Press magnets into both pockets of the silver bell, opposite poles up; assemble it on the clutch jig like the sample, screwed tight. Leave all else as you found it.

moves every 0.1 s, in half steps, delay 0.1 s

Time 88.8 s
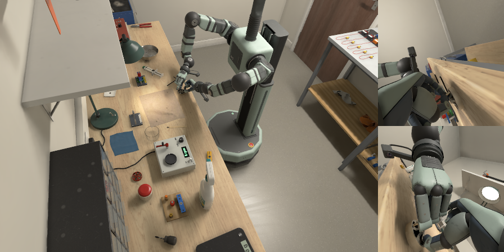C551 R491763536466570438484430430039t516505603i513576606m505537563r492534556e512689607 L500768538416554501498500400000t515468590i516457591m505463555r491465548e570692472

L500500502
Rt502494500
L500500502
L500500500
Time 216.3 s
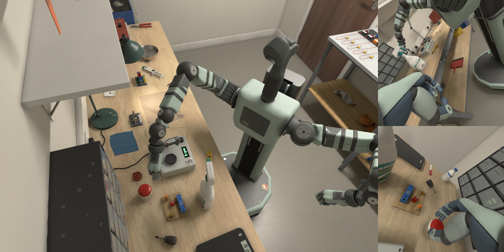C551 R475739376500600500485500401027t513519604i520559605m505559605r492534556e505671463 L650745348500600500594500465006t514474590i515447592m505464563r491466556e703699389

hold
R514514469500486500500
R531530429498472500500
R537538414498468500500
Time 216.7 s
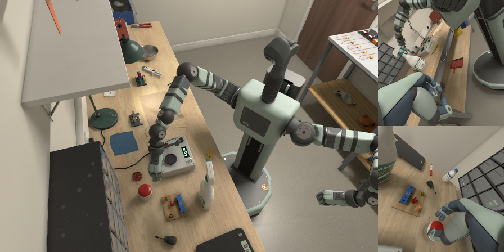C551 R477740373500600500489500401027t513519604i520559605m505559605r492534556e505672460 L650745348500600500594500465006t514474590i515447592m505464563r491466556e703699389

R536536416500468500500
R536536422498468500500
R533540425498472498500
R526550433498482498500
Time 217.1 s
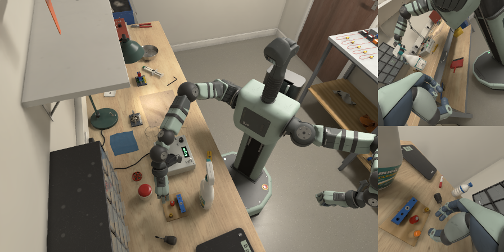C551 R484749353500600500514500401027t513519604i520559605m505559605r492534556e507685442 L650746347500600500594500465006t514474590i515447592m505464563r491466556e703699389

R519558442498490500500
R510538467498494500500
hold
R500496504
